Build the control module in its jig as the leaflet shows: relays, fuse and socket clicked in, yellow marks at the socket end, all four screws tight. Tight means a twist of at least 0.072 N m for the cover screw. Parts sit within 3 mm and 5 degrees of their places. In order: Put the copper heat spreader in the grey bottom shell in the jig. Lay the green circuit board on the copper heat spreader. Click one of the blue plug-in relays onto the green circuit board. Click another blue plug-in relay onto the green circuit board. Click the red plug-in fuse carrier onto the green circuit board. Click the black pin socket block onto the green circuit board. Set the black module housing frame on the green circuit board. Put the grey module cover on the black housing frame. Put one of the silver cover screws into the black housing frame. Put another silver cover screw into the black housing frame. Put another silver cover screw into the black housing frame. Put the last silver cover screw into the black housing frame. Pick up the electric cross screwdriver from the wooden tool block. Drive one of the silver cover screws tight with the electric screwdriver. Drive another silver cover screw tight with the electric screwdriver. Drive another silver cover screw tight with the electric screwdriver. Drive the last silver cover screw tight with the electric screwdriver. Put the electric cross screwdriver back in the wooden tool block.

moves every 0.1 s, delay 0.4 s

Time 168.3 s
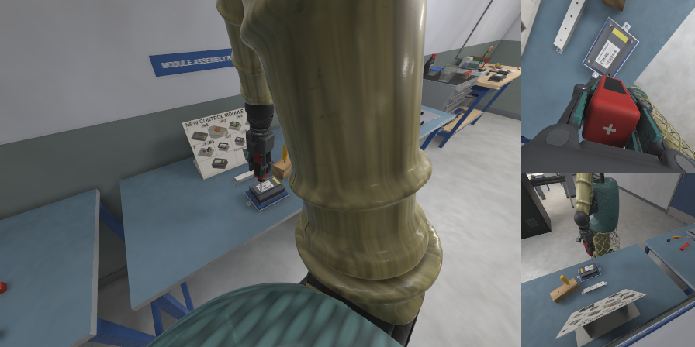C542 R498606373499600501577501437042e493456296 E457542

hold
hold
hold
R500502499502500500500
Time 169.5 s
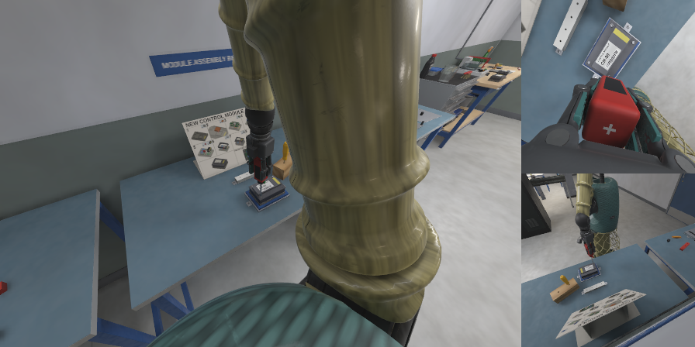C542 R498609374499600504577503437042e493456298 E457542

hold
hold
hold
hold
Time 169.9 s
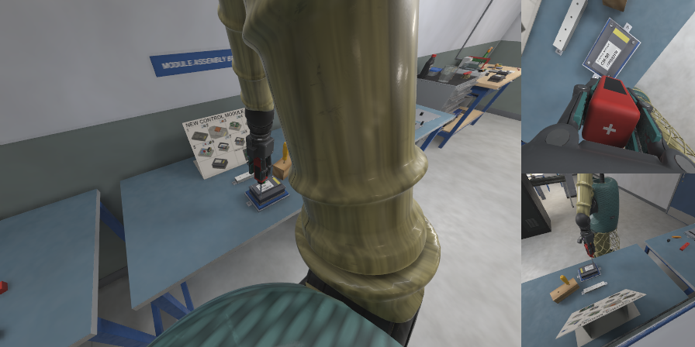C542 R498609374500600504577503437042e493456298 E457542

hold
hold
hold
hold
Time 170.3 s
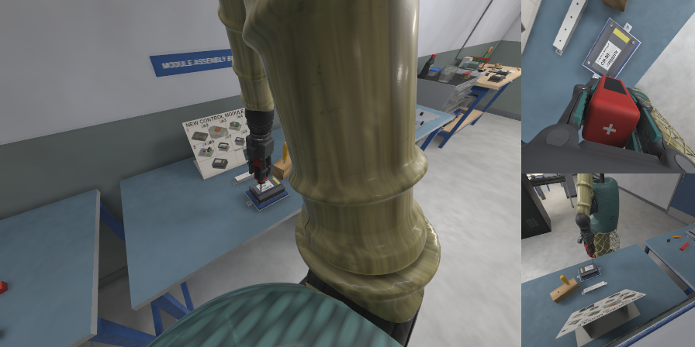C542 R498609374500600504577503437042e493456299 E457542

hold
hold
hold
hold
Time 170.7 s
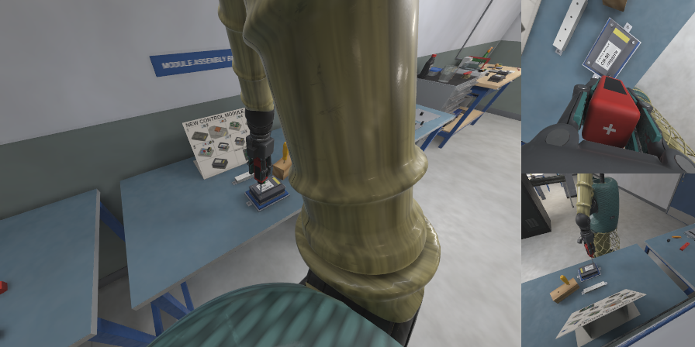C542 R498609374500600504577503437042e493456299 E457542

hold
hold
hold
hold
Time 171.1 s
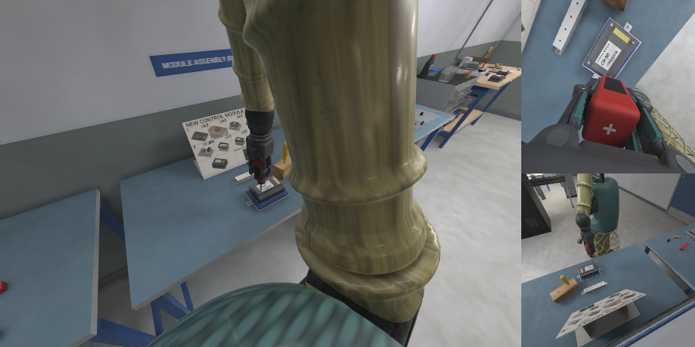C542 R498609374500600504577503437042e493456299 E457542

hold
hold
hold
hold
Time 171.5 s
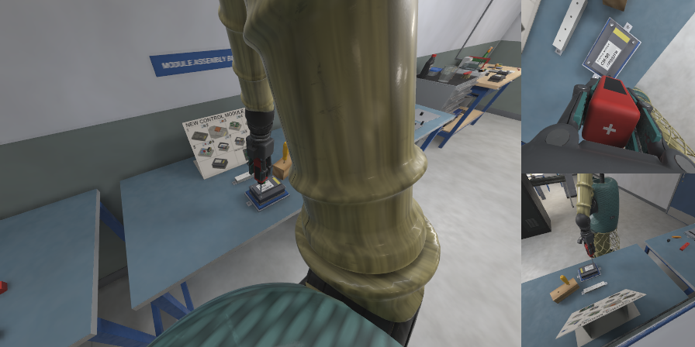C542 R498610374500600504577503437042e493456299 E457542

R501507500499502500500
hold
hold
hold
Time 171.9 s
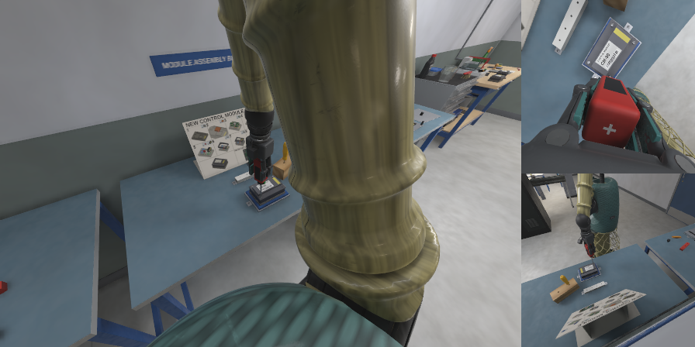C542 R498610374500600504578502438042e493456299 E457542

R502504499
R501501499
R501499499499501500500
R501499499500500500500
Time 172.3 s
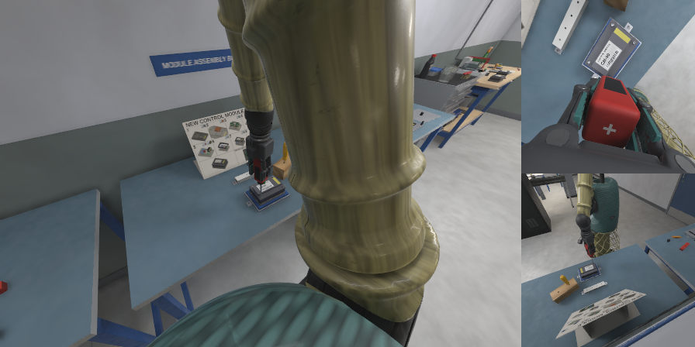C542 R498610374500600503578502438042e493456299 E457542

R501498499500497500500
R500498499499494499500
R500496500
R500494499
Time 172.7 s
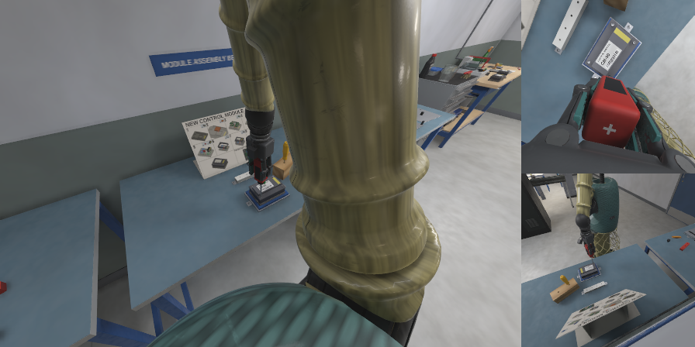C542 R498610373499600503579503438042e493456298 E457542

R500489499
R498485501
R494486508501501500500
R489490516501502500500
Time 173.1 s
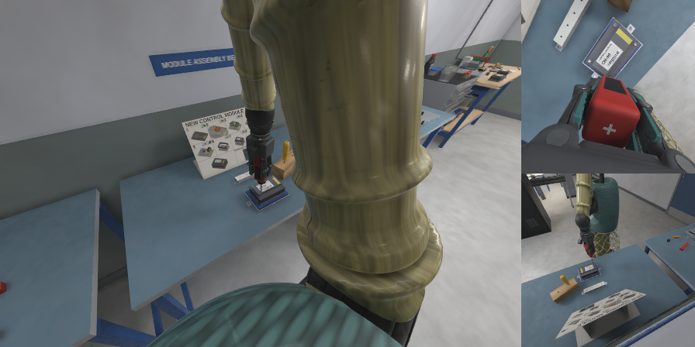C542 R498609373500600502582502442042e495456298 E457542

R484496524500503500500
R482501528500504500500
R484502525500504500500
R487501519
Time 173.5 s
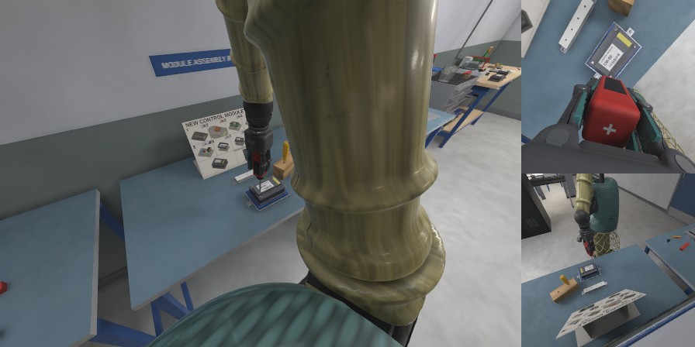C542 R496604376500600503581502442042e493455295 E457542

R492502511501501501500
R497505504501501501500
R498505501
R499503500
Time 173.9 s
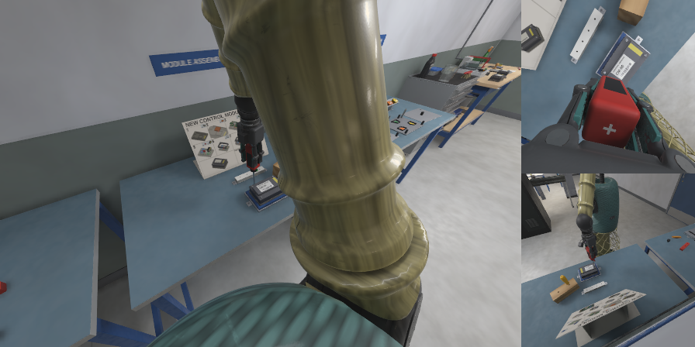C542 R489604387501600502578501437042e487459300 E457542

hold
R500499499
R501499500
hold
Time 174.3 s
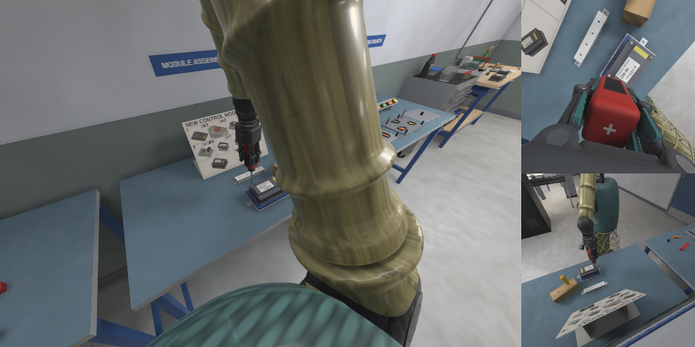C542 R487606389500600503577502436042e486461304 E457542

hold
hold
R499503499
R499507500500499500500
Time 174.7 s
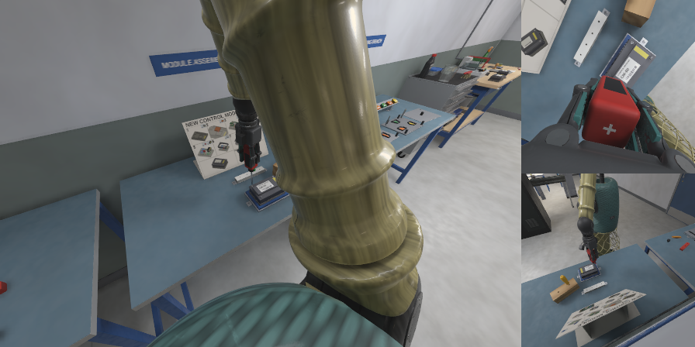C542 R488607389500600503577502436042e486461305 E457542

R500508501
R500507500
R500508499
R500510499
R500511501
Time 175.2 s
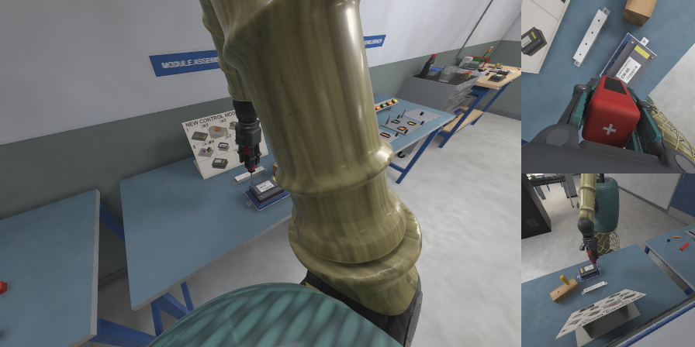C542 R487608389500600503578502437042e486461307 E457542

R500511501
hold
hold
hold
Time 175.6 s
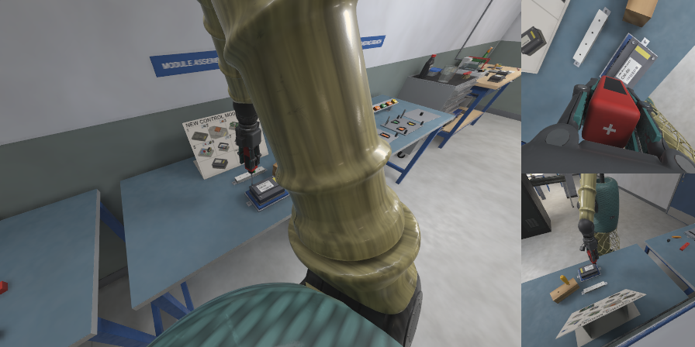C542 R487609390500600504578503437042e486462308 E457542

hold
hold
hold
hold
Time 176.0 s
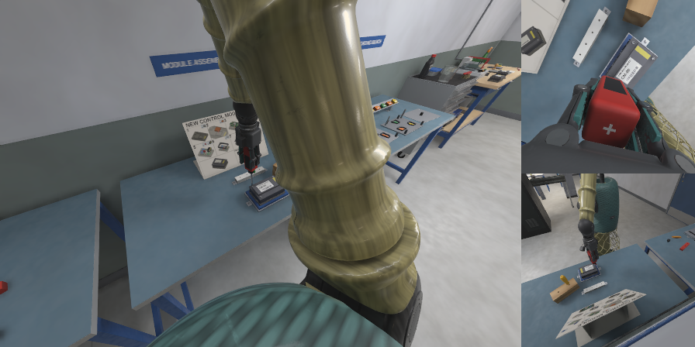C542 R487609390500600504578502437042e485462308 E457542

hold
hold
hold
R500509500
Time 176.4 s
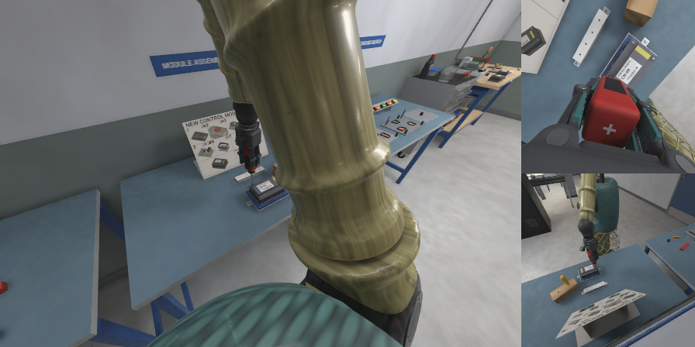C542 R487609390500600503578502437042e485462308 E457542

hold
hold
hold
hold
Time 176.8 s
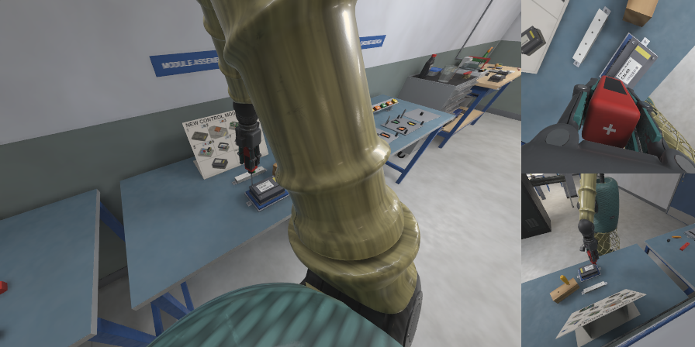C542 R487610390500600503578502437042e485462308 E457542

hold
hold
hold
hold
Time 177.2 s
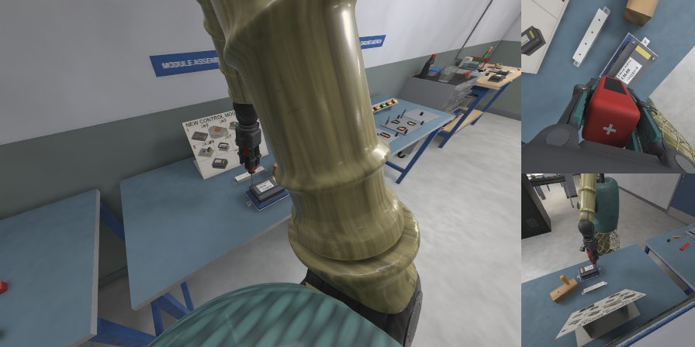C542 R487610390500600503578502437042e485462308 E457542

hold
hold
hold
hold
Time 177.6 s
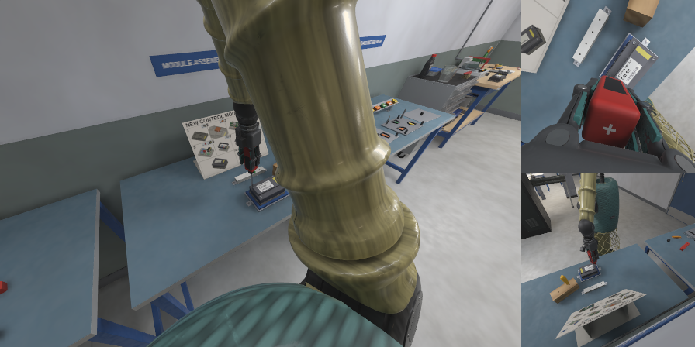C542 R487610390500600503579502438042e486462308 E457542

hold
hold
R500504500
R500501500
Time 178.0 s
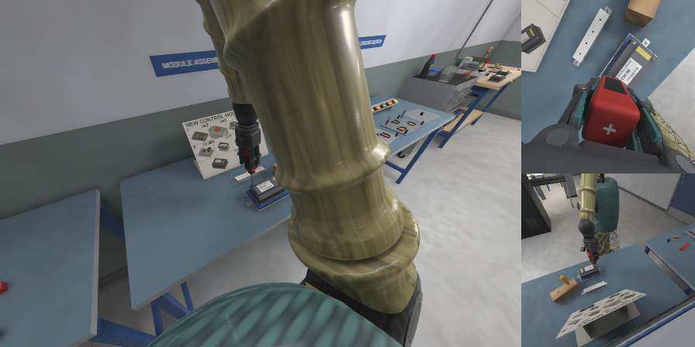C542 R487610390500600503579502439042e486462308 E457542

R500500500500501500500
R500499499500500500500
R501498499500497500500
R500498499500494500500
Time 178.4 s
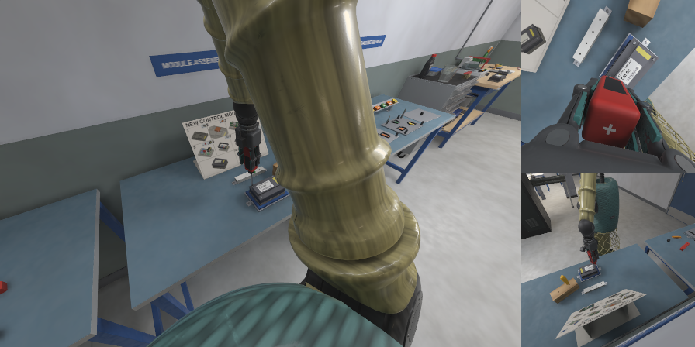C542 R487610390500600503579502439042e486462308 E457542

R500497499
R500494499500498500500
R500487500
R503481502500500499500
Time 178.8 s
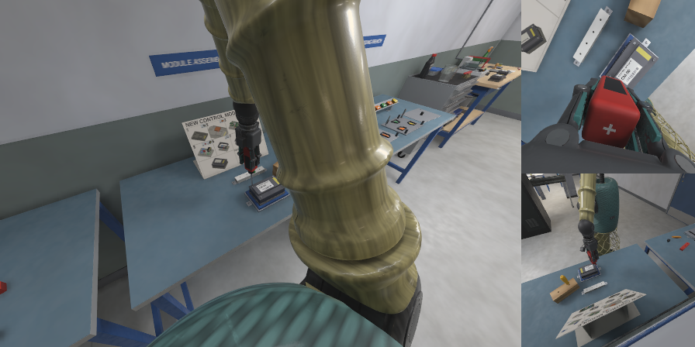C542 R488610389499600503581502441042e488461308 E457542

R513482509
R524486517500501500500
R535490526
R542491531500502500500
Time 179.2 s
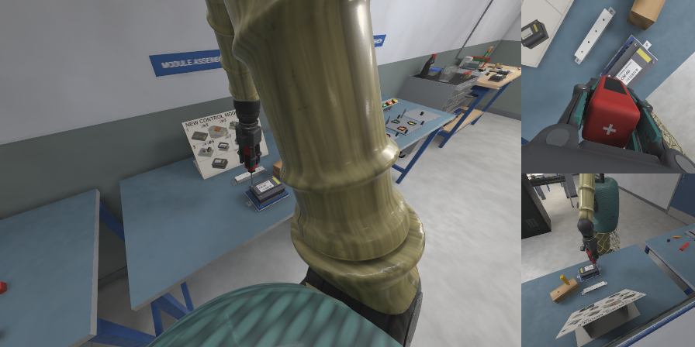C542 R488607389499600503583502444042e489460306 E457542

R543490531e518502523
R543490531501502499500
R543490531
R545491532500502499500
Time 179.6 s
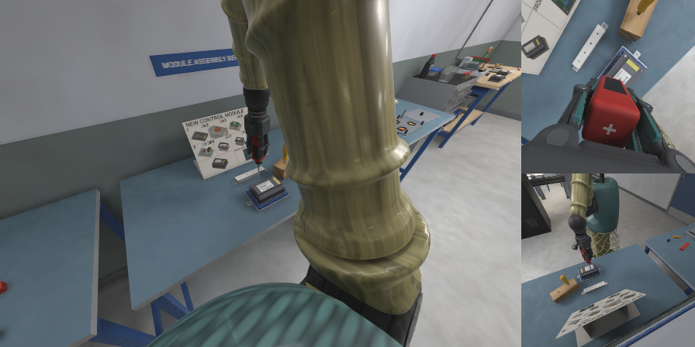C542 R498601397499600503582502443042e494459309 E457542

R545490532
R543491532501502500500
R540494534
R534498538501501499500
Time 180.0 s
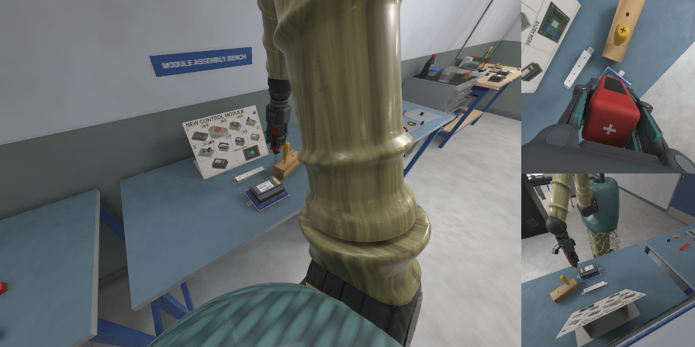C542 R519597412500600503580502440042e507460322 E457542

R521508542500502499500
R508517543
R500520535501501500500
R497518523
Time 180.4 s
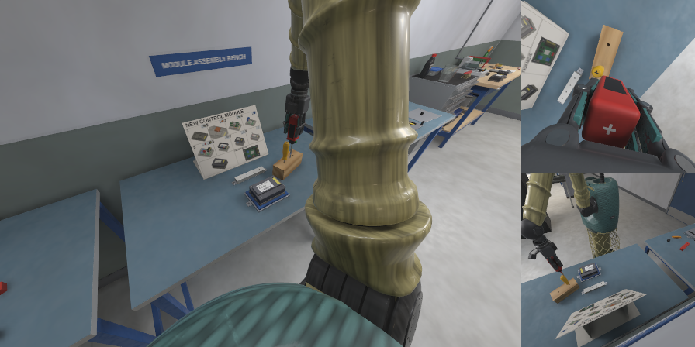C542 R536594426499600502579502438042e515463331 E457542

R498512510
R498507503
R497504500
R497502499
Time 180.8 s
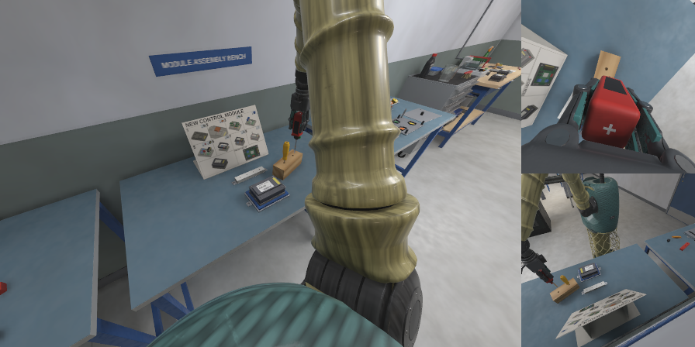C542 R542600443500600501577501437042e519473346 E457542

hold
R499498499
hold
hold
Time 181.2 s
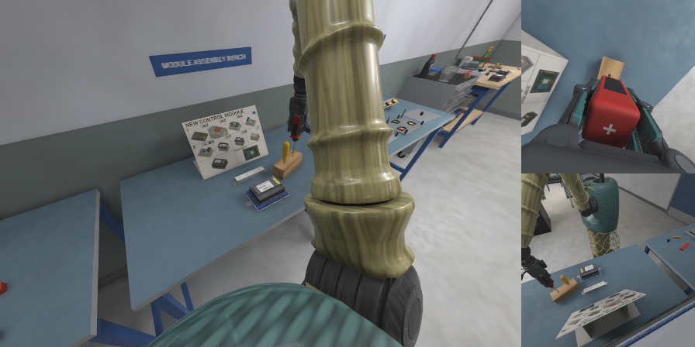C542 R542605447500600503577502437042e519476351 E457542

R500503500
R501508500501501500500
R501510500
R500511500
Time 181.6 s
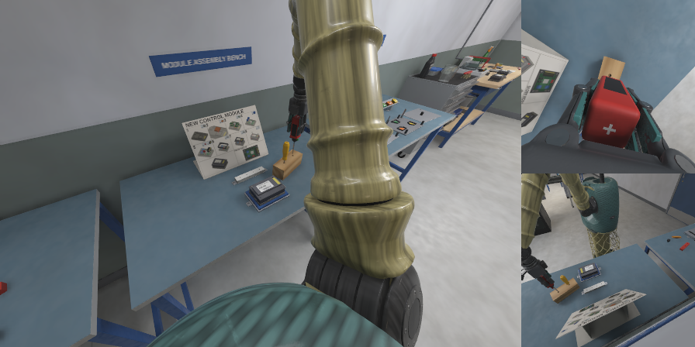C542 R541605447500600503577502437042e519476351 E457542

R500517499
R500523499
R500534499
R500527502
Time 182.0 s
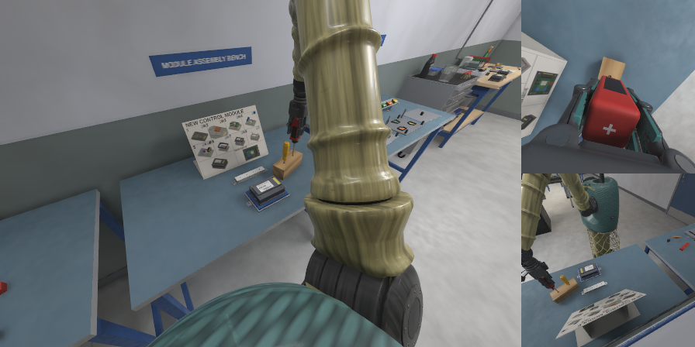C542 R542609447500600503577502436042e519477352 E457542

R500514499
R499504497
hold
R498498499
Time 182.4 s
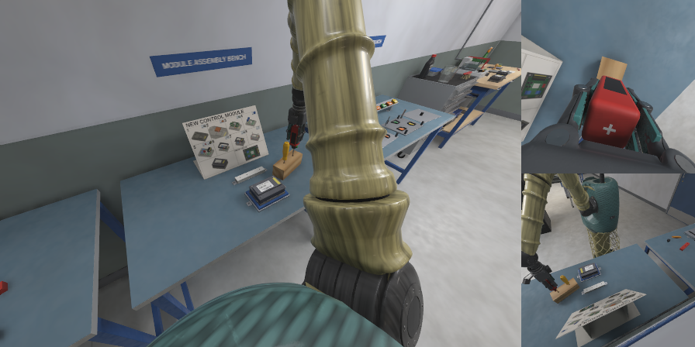C542 R542619447500600504577502436042e520481357 E457542

R499499500
hold
R500500500499500501528
R500498499500500500500
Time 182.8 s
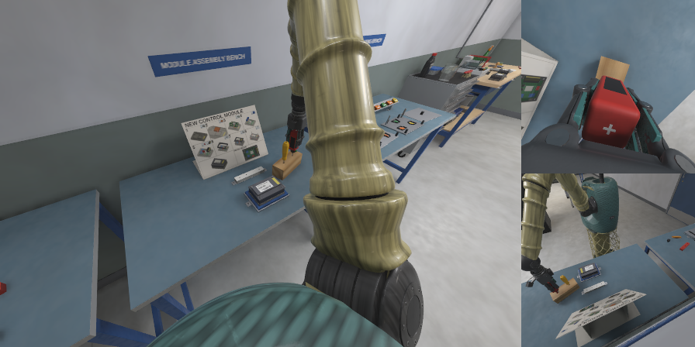C542 R541623447500600504577503436042e520483359 E457542

hold
hold
hold
R500491500
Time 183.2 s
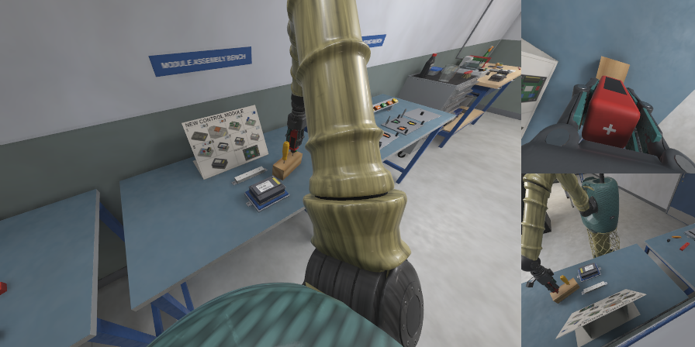C542 R541623447500600503577502436058e520484359 E457542

R500478499
R500464498
R499456498
R499456499
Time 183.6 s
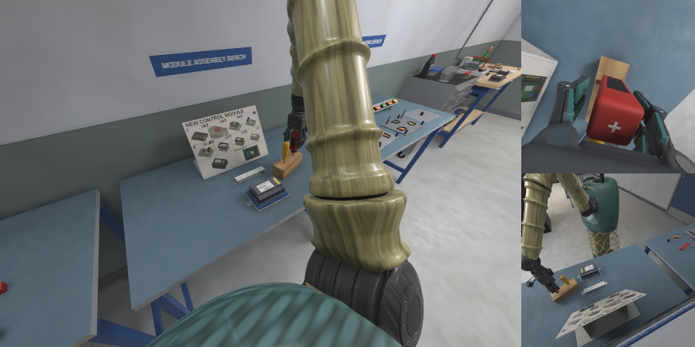C542 R542623447500600503577502436070e520483358 E457542

R500460500
R500468500
R500475500
R500483500
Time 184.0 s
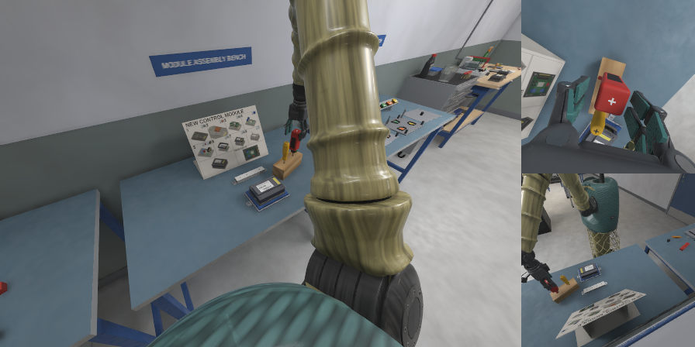C542 R542609447500600504577502436070e519477353 E457542

R499491499
R499496499
hold
hold
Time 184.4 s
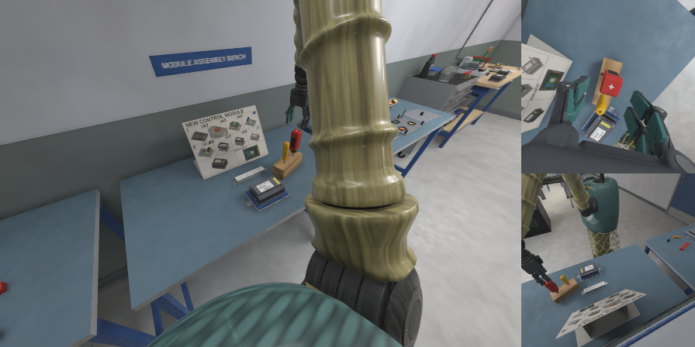C542 R542595447500600503577502436070e519472346 E457542

hold
hold
R500500500
hold
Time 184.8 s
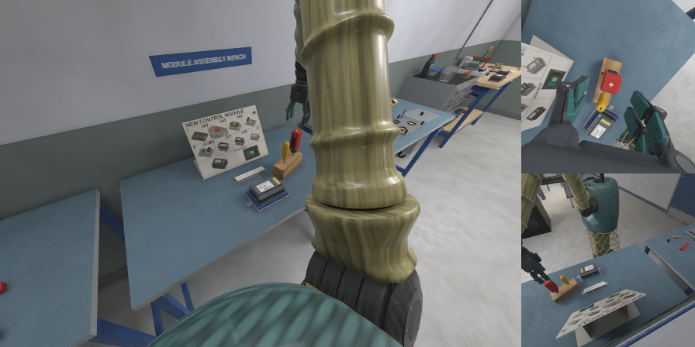C542 R542592447500600503577502436070e519471345 E457542

hold
hold
hold
hold
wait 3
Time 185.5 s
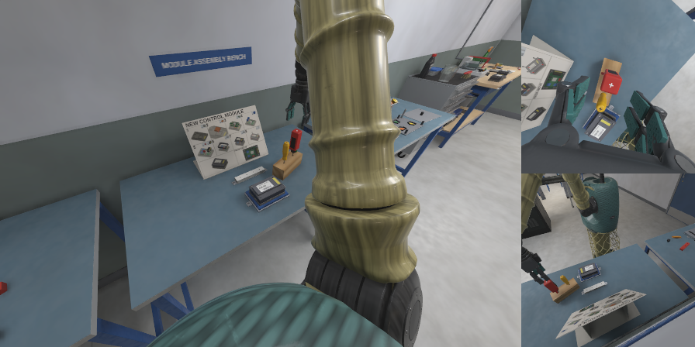C542 R542592447500600503577502436070e519471345 E457542

hold
hold
hold
hold
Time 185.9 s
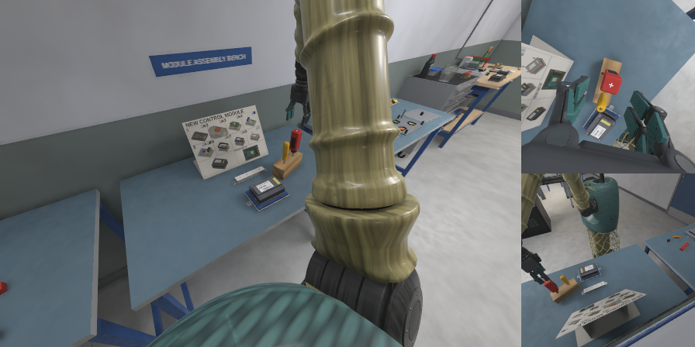C542 R542592447500600503577502436070e519471345 E457542

done
